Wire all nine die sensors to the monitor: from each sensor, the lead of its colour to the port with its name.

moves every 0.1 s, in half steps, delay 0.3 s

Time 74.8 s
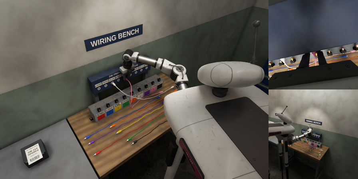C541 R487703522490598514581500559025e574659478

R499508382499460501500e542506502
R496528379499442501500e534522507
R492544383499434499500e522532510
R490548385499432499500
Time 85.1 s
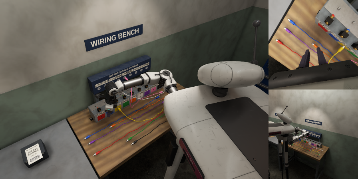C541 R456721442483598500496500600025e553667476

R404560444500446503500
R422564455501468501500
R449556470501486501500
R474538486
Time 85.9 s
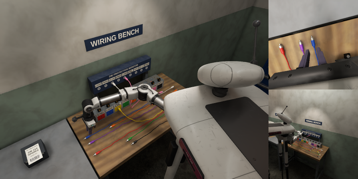C541 R425741423486599490441500581025e518682457

R500500500
R496510498
R488530495500498500500
R483544491500496500500
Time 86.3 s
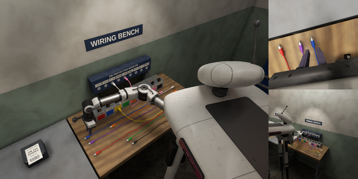C541 R425742423486599490442500581025e518683457

R486544491
R492536494
R494526497
R497516500
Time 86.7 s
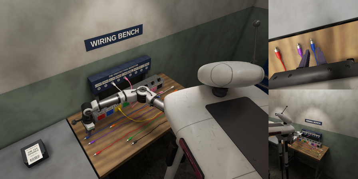C541 R422748422486599490440500580025e516686455

R500508500
R500504500
hold
R500502500500500500476
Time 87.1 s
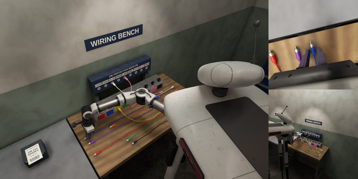C541 R421753421486599490440500580025e515688454

hold
R500502500
hold
hold
hold
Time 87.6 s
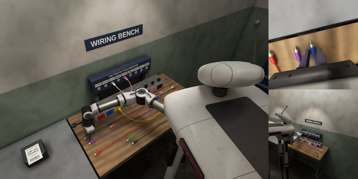C541 R421753421486599490440500580018e515689454

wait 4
R500502500
hold
hold
R501484501
R503462503500502500500
R504426504500516500500
R504402504500532500500
R507398505500548500500
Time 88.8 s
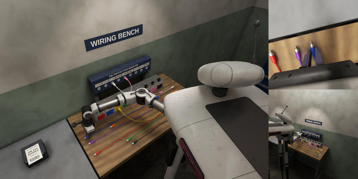C541 R421751421486599490440500580014e515688454

R514414506500556500500
R539444519500560500500
R565476530499562499500
R581502540499566499500e565488552
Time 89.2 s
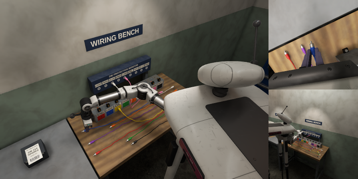C541 R423733422483598494463500593014e517679455

R586516541499568499500
R586524541500568497500
R586528541500566497500
R583530541500566500500
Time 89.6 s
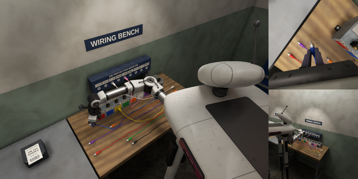C541 R436728429482598501507500600014e527672463

R583532544500568500500
R582536550500568497500
R578538556500562497500
R556538562500540500500
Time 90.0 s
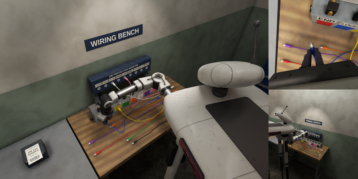C541 R453734437484598509552500585014e541670471

R533534564500520500500
R512524546
R499512525
R495504510
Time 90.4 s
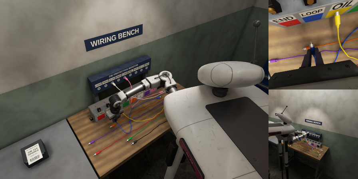C541 R467742449489598514579500561014e554671477

hold
hold
hold
hold
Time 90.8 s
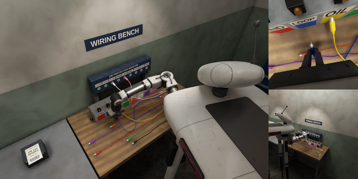C541 R468744454490598514580500560014e557673478

R488502516
R476506530
R470506538
R473504535
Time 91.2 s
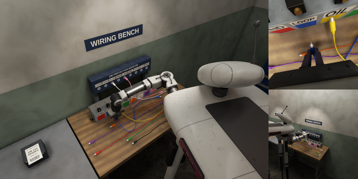C541 R467744454490598514580500560014e557673478

R477500529
R483500520
R485498519
R486500521
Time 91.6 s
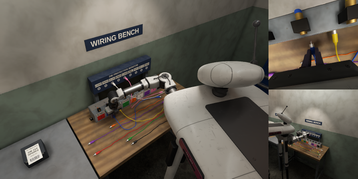C541 R462745462490599514580500560014e554674477

R485500522
R483500523
R483500523
hold
